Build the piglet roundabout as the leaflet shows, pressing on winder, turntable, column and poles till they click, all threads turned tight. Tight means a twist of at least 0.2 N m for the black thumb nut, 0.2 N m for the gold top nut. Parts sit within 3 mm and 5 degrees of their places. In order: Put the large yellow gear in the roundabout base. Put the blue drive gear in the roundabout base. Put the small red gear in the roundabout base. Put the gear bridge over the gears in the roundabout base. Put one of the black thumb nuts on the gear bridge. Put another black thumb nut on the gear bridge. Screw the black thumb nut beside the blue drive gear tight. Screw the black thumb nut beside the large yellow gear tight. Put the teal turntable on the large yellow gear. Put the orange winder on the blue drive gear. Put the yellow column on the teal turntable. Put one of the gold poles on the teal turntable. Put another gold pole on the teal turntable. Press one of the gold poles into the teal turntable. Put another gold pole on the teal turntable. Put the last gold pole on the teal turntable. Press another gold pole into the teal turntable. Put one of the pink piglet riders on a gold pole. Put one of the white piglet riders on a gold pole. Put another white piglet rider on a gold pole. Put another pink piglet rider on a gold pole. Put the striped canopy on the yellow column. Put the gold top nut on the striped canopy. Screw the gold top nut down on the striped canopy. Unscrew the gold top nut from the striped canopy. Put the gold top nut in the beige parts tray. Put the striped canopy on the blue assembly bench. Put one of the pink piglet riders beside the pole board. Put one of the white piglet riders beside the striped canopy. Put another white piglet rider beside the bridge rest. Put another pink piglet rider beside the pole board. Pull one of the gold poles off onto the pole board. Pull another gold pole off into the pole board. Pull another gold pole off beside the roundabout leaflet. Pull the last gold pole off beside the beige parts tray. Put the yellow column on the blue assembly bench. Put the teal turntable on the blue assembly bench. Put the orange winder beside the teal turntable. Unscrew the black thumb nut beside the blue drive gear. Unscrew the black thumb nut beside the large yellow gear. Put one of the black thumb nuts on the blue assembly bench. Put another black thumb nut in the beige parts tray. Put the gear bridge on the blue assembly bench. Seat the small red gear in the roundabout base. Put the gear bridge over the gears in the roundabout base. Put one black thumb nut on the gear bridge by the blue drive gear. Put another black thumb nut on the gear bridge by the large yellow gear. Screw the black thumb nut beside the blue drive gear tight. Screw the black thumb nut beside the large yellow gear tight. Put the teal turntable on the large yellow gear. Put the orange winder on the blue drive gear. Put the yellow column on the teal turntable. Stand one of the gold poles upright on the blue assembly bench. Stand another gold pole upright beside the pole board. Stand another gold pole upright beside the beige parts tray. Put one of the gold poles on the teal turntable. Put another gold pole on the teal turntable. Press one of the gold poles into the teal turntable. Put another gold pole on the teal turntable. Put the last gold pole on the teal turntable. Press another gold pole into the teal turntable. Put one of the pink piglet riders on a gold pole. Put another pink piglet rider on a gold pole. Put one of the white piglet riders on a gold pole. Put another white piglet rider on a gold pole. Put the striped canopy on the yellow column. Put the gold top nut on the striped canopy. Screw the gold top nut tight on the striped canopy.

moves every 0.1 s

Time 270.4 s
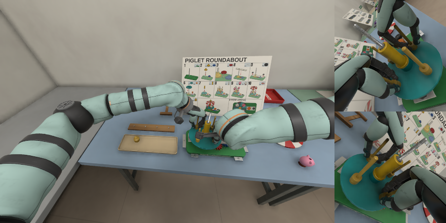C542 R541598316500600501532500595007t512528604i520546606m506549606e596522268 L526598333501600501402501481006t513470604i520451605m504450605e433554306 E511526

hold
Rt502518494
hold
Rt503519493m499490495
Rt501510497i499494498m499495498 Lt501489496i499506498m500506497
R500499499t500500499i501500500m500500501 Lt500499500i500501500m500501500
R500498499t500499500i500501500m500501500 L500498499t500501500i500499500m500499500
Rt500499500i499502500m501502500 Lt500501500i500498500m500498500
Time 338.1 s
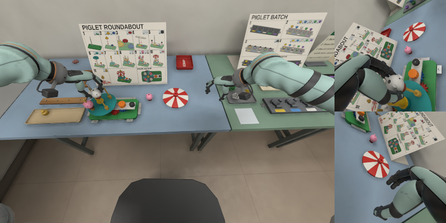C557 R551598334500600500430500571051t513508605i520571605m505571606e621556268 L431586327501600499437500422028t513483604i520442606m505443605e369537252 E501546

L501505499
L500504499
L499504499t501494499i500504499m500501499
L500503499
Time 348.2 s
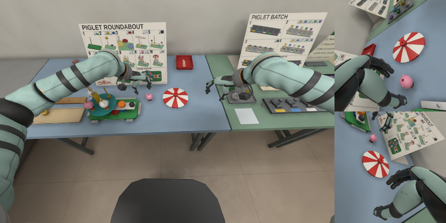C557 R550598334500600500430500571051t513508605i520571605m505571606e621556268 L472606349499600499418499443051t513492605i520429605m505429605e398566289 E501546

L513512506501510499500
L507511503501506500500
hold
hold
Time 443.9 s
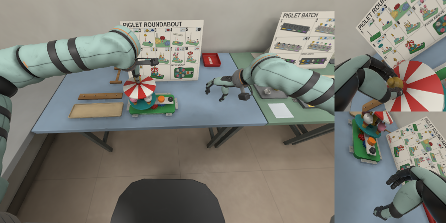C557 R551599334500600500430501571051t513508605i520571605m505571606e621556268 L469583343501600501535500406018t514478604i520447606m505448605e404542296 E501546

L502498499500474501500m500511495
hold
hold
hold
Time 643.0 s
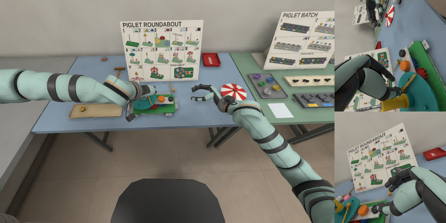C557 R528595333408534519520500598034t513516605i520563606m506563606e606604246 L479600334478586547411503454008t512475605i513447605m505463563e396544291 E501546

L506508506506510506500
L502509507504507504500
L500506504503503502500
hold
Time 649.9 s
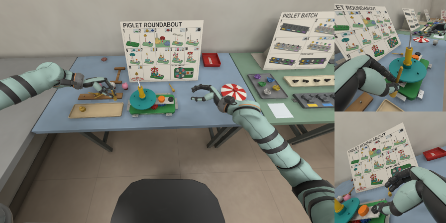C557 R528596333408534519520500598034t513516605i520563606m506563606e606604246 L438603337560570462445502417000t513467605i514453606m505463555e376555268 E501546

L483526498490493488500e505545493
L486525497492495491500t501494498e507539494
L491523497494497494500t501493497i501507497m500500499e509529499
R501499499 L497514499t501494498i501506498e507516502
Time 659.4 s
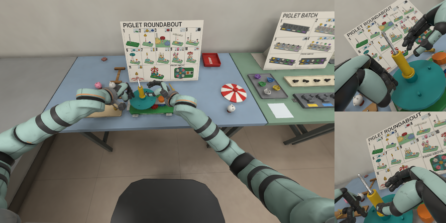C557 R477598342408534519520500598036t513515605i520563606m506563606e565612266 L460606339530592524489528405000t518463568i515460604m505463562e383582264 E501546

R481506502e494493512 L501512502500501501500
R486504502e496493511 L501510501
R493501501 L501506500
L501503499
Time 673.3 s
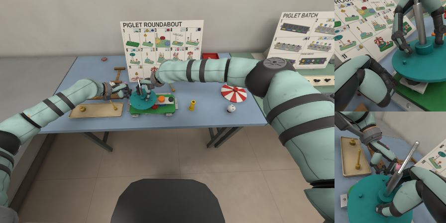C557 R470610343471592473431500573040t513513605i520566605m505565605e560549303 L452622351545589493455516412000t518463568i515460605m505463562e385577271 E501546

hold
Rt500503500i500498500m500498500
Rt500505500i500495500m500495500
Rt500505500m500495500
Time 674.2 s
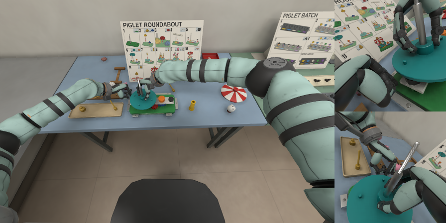C557 R470610344471592473431500573027t513518605i520557605m506559606e560549303 L452622351545589493455516412000t518463568i515460605m505463562e385577271 E501546

Ri500496500m499494499
Ri500501500m499493500
R502500498500500499500m500493499
Rm500493499
Rm499492499
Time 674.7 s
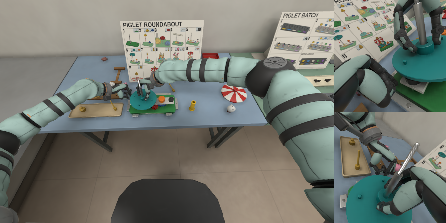C557 R470610344472592474431500573027t513518605i520558605m506557607e560548303 L452622351545589493455516412000t518463568i515460605m505463562e385577271 E501546

Rt500503500i500499500m499497499
Rt501517496i499492498m499490496
Rt503531489i498485495m498483492
Rt505539482i498481493m498478489 L501499499
R502499498t504537482 L501500499
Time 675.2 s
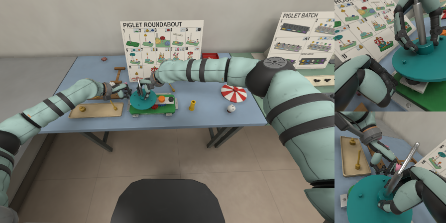C557 R470610344472592473431500573021t513522604i520556605m504555605e560548303 L452622351545589493455516412000t518463568i515460605m505463562e385577271 E501546

R501498498t504537482i497480493 L502502499
R502496499 L502503499
R502495499m504480491 L502504499500500501500
R502494499 L502505498i499499500
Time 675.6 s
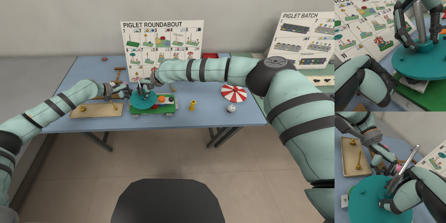C557 R470610343472592474431500573020t513523604i518555605m499554605e560548303 L453623352545589493455516412000t518463568i515461604m505463562e386578272 E501546

R503493500
R503492500
R503492500t502535482i499480492m506480490 L501505498i500499500
R503492501
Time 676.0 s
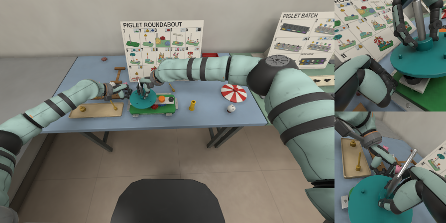C557 R470609343472592474431500573019t513523604i518555605m498554605e561547303 L453623352545589494455516412000t518463568i515462604m505463562e386578272 E501546

R503492501 Li499497501
Rt501535482m506479489 Li499496501
hold
hold
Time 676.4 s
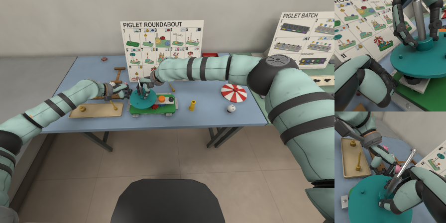C557 R470608343472592473431500573020t513523604i519555605m500554605e561547303 L453623352545589493455516412000t518463568i515462604m505463562e386578272 E501546

Li499495501
hold
Rt500535482i498479491
Rt499534484i498480492m504479490 Li499494502
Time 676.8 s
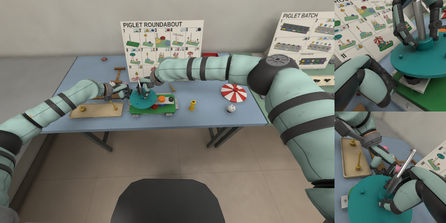C557 R470608343472592473431500573019t513523604i521555605m501555605e561547303 L453623352545589493455516412000t518463568i515462604m505463562e386578272 E501546

R503495500t498531486i497482493m504480491 Li499496501
R502498500t498529487i496484494m504481491 Li499495501
R502500500t499528489i496485494 L501504498i499495501
R502502500t501527489m502483492 L501503498
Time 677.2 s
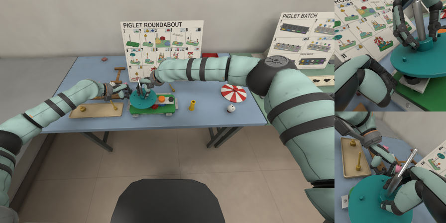C557 R470609343472592473431500573020t508523604i521554605m507557606e560548304 L453623352545589494455516412000t518463568i514459604m505463562e386578272 E501546

R502503500t503526490m500484494e498502500 L501501499i499495501
R503503500t504526490i497487495 L501499499i499496501
Rt505525491 L501498499i499498501
R503501501 L501497500
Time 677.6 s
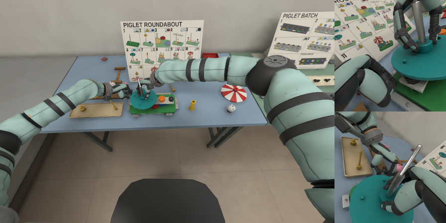C557 R470610343472592473431500573020t508523604i520554605m508557606e560547303 L453623352544589493455516412000t518463568i514457605m505463562e386577272 E501546

Rt506525491 L501497500
Li500502500
Li501503499
R503500500 Li501503499
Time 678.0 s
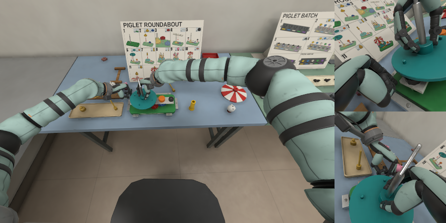C557 R470610343472592473431500573020t509522604i520554605m508557606e560548303 L453622352544589493455516412000t518463568i514459605m505463562e386577272 E501546

Rt506525491
Rt504519494i498490497m498488496 L500496499i500502500
Rt501507499i499497499m499496499 L496488500
Rt499500500i500501500m500501500 L493479500500499500500e493485500
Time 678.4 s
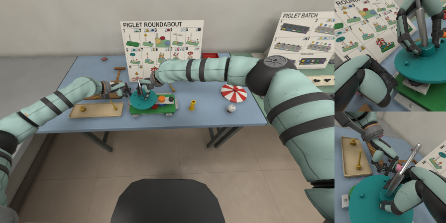C557 R470610343472592473431500573022t510521604i520555605m507557607e560548303 L451619352544589493455516412000t518463568i515461604m505463562e385576272 E501546

Rt499499500i500501500m501501500 L496469495502496502500i500499500e488476498
Rt499499500i500501500m501502500 L502464488504492504500i500499500e485472493
R502500499t499498500i499501500m500502500 L511474475504490506500e486479489
Rt500495500i499505500m500506500 L518488465504490506500i500501500
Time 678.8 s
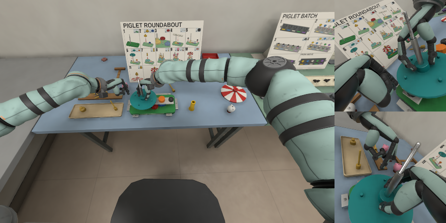C557 R470611343472592473431500573027t509519604i520558605m508559606e560548303 L453608344538592503465518408000t518463568i515460604m505463562e378565268 E501546

R502500499t502495500i499507500m499507499 L515501472504492503500i500502500
R501501499t503497500i500507500m497506499 L508508485502495501500i500501500
Ri500503500 L504507494i500499500
Ri500499500m497503500 L502502498
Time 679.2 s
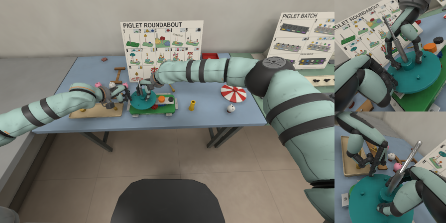C557 R470611343472592473431500573036t512516604i520565605m506563604e560548303 L456611339536593508470520407000t518463568i515461604m505463562e377569265 E501546

Rt501500500
Rm498502501
Rt501503500i500497500m499501501
Rt500505500i500495500m500498501 Li500499501
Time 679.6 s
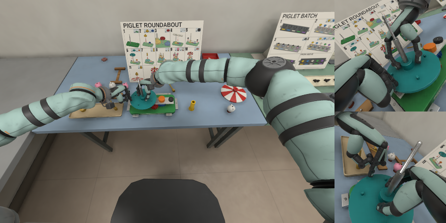C557 R470611343472592473431500573033t512517604i520562605m505563604e560548303 L456611339536593508470520407000t518463568i515461604m505463562e377569265 E501546

Rt500505500i500495500m500497501
Rt500504500i500495500m500497501
Rt500504500i500495500m500496501
Rt500499500i500499500
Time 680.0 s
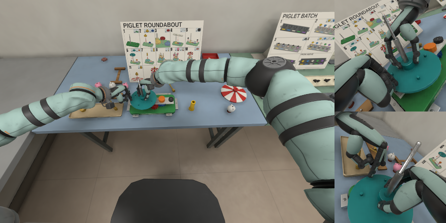C557 R470611344472592474431500573027t513520605i520557606m506562605e560548303 L456611339536593508470520407000t518463568i515460604m505463562e377569265 E501546

R502500498m500496501
Rm500495500
hold
Rm499494500
Rm499494500
hold
Rm499494500
Rm500493500
Rm500493499
Rt500502500i500498500m499497499
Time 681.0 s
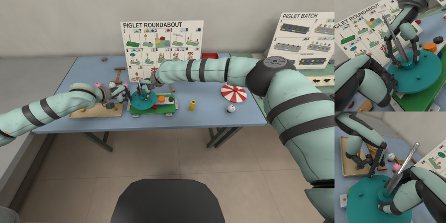C557 R470611344472592474431500573026t512519605i520557606m506557606e560548303 L456611339536593508470520407000t518463568i515460604m505463562e377569265 E501546

Rt501511498i500494498m499494497
Rt502520495i499489497m499490496
Rt502524492i498487496m499486495 L501499499
L501500499501500501500
R501500499t502523492i498487496m499486495 L501502500
L501503500
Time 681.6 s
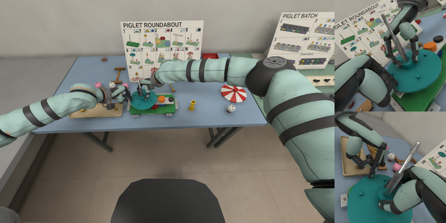C557 R470611344472592474431500573022t513522604i520556605m506557605e560548303 L456612339535593509470520407000t518463568i515460604m505463562e377569265 E501546

L501504499
R502499499 L502504499
L502505499
L502506499i499498501
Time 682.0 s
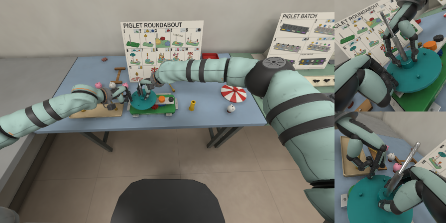C557 R470611344472592473431500573022t513522604i520556605m506557605e560548304 L456612339536593509470521407000t518463568i515462604m505463562e378570265 E501546

hold
R502499499 L501504498
L500502498i499497501
R502498499 L500499499i499497501
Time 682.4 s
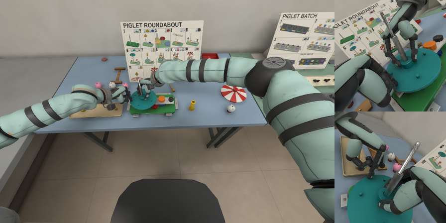C557 R470611344472592473431500573022t513522604i520557605m506557606e560548303 L456612339536593509470520407000t518463568i515461604m505463562e377570265 E501546

L500497499i499497501
R502496499 L501493499
R501494499 L501490499
R501493498 L501489498
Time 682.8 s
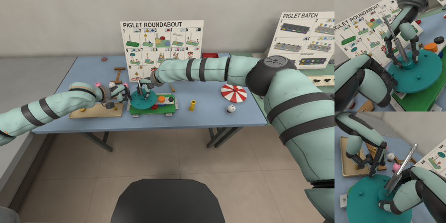C557 R470610344472592473431500573022t513522604i520556605m506556605e560547303 L456610339535593509470520407000t518463568i514458605m505463562e377568264 E501546

R501493498t501520494i499488497m499488496 L501490498i500501500
Rt501516495i499491497m499490496 L501493499
Rt501518494i499489497m499489496
Rt501521493i498489496m499488495
Rt502524492i498488496m499487495
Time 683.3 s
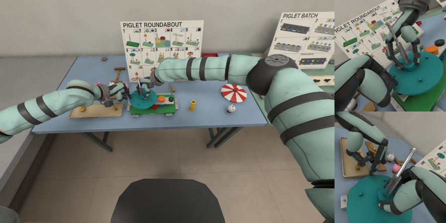C557 R470609343472592473431500573022t512521604i519556605m506556606e560547303 L456608339535593509470520407000t518463568i514459605m505463562e377567265 E501546

hold
hold
R502499499 L496498508498503499500
R502500499 L490498518497507497500
R502502498 L485502525496509495500
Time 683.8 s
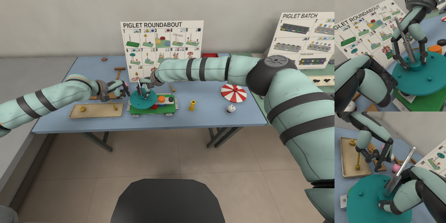C557 R470609344472592473431500573022t512521604i519556605m506556606e560547303 L452608344539592503464518408000t518463568i514459605m505463562e377564267 E501546

R502503498 L484508528495510494500
R501502499 L492518520496509495500
R501501499 L502527509498507497500
Rt502521493i499490497m499489496 L508526502
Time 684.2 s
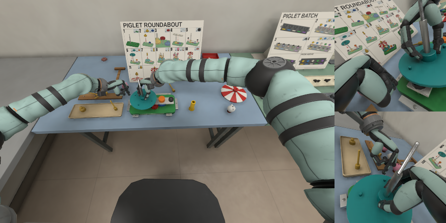C557 R470611344472592473431500573022t512521604i519556605m506556606e560548303 L450618351544589493455515412000t518463568i514459605m505463562e382569272 E501546

Rt502523492i499489496 L509519498
Rt502524491i499488496m498488495 L506510498500500500500
hold
Rt502524492 L501499499
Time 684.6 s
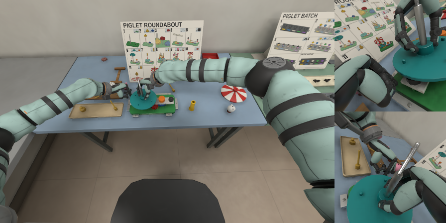C557 R470611344472592473431500573022t512521604i520555605m505556605e560548303 L452622351545589493454516412000t518463568i514459605m505463562e384573273 E501546

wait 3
Rt501518495i499491498m500491497
Rt500506498i499497499m500497499
Rt500499500i500501500m500501500
R502499498t500499500i500501500
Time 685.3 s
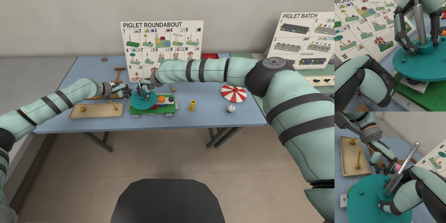C557 R470611344472592473431500573025t513520604i520557605m505556605e560548303 L452622351545589493454515412000t518463568i514459605m505463562e384573273 E501546

Rt500499500i500502500m500502500
Rt500498500i500502500m500503500
Rt500496500i500505500m500506500
Ri499505500m500506500
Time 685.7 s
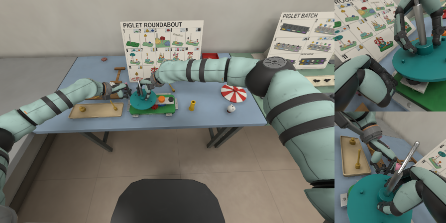C557 R470611344472592473431500573031t513517604i521561605m505560605e560548303 L452622351544589493454515412000t518463568i514459605m505463562e384573273 E501546

Rt500498500m500506501
Ri500501500
Ri500499500
Rt500501500i500499500
hold
R501500499503501501500
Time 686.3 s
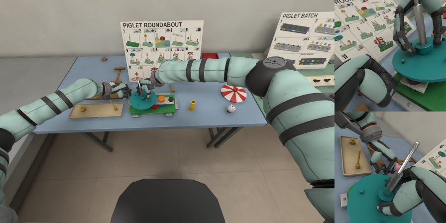C557 R470611344472592473431500573034t513516604i520562605m505563605e560548303 L452622351544589493454515412000t518463568i514459605m505463562e384573273 E501546

R501500498506502501500
R500500497508503501500m500502501
R500501497508502501500e494482500
R501501497
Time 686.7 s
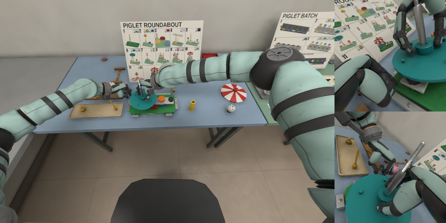C557 R470611344470594484434491574035t513516604i520562605m505564606e559541303 L452622351544589493454515412000t518463568i514459605m505463562e384573273 E501546

R501501497m500499500
Rm500498499
L501498499
Rt500502500i500497500m500496499
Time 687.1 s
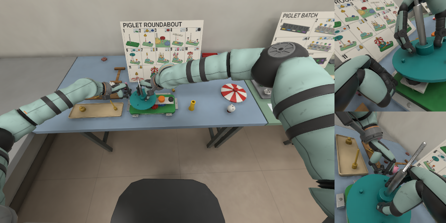C557 R470611343470594485434491574033t513517604i520562605m505563605e559540303 L452622351544589493454515412000t518463568i514459605m505463562e384573273 E501546

R500502498501501501500t500504500i500495500m500495500 L501499499
R499502498i500495500 L502501500
R499503498i500495500m500496500 L502502500501499500500
Rt500504500i500500499m501500500 L502503499
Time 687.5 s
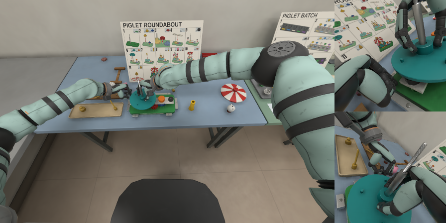C557 R470611343469594486434490575029t513517604i520558606m505559605e558540303 L452623352544589493455516412000t518463568i514459605m505463562e384574273 E501546

Ri500501500m500501500 L502504499500500500500
Rt500505500 L501505499
R500503499500500501500 L501506499
Rt500505500 L502507499
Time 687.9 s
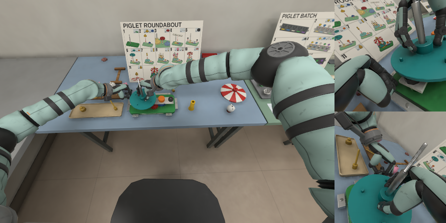C557 R470611343469594485434490575029t512519604i520560606m505560605e558540304 L452623352545589494455517412000t518463568i515460604m505463562e385575274 E501546

Rt501505500
hold
Rt500506500
hold
Rt500506500 Li500498501
R499502500t500507500
R499501501 Li500497501
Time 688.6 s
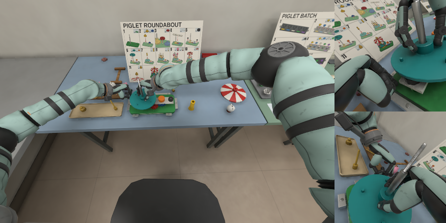C557 R470611343469594485434490575028t512520605i520560606m505561605e558540304 L452623353545589494455517412000t518463568i515461604m505463562e385575274 E501546

R499501501t500509499 Li499497501
Rt500509499
Rt502520493i499491497m500492497 Li499496501
Rt504535483i498482494m499484493
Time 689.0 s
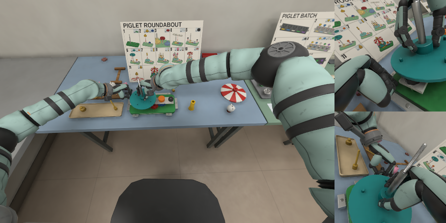C557 R470611343469594485434490575023t513524606i520559605m505560605e558540304 L452623353545589494455517412000t518463568i515461604m505463562e385575274 E501546

Rt506544472i497476491m499477489
Rt506543473i497478492m499478490 Li499497501
hold
Li499496501
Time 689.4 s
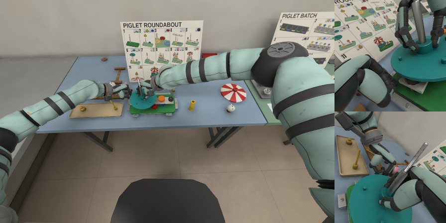C557 R470611343469594485434490575019t514526605i521557605m503558604e558540304 L452623352545589494455517412000t518463568i515461604m505463562e385575274 E501546

Rt504541474 Li499495502
hold
hold
R500499499
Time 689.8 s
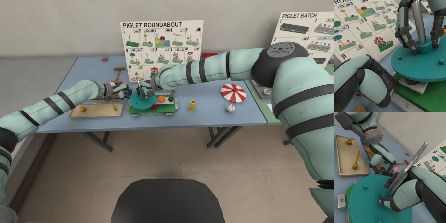C557 R470611343469594485434490575018t515526605i520557605m502558604e559540304 L452623353545589494455517412000t518463568i515461604m505463562e385575274 E501546

R500499498 Li499496501
R500497498t501539477i497480493m502481492 Li499497501
R501495499t499533483i497484495m503484494
R501494499t499531484i497485495m503485494 Li499495502
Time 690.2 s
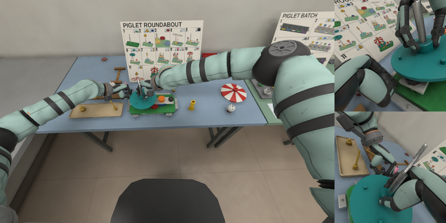C557 R470610343469594485434490575019t514527605i520557605m503559605e559539304 L453623352545589494455517412000t518463568i515461604m505463562e385574273 E501546

R501493499t500531485 Li499496501
R501493500i498485495 Li499494502
R501493500t503533484i498484495m500482493
R501492500t504537480i498482494m499480492 Li499494502
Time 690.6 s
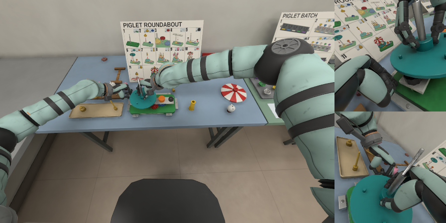C557 R470609342469594485434490575020t511526605i520557605m505560605e559538303 L453623352545589494455517412000t518463568i515461604m505463562e385574273 E501546

R501492500t505540476i497480492m499478490
Rt506542474i497479492
R502492500m500478489
Ri497480492 Li498493502
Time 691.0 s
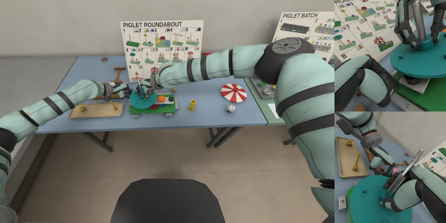C557 R470609342469594485434491575018t511526604i522555605m502559605e560538303 L453623352545589494455517412000t518463568i515461604m505463562e385574273 E501546

Rt508542473m501479490
Li498492502
L501508498
R502492501t509542472m503478489
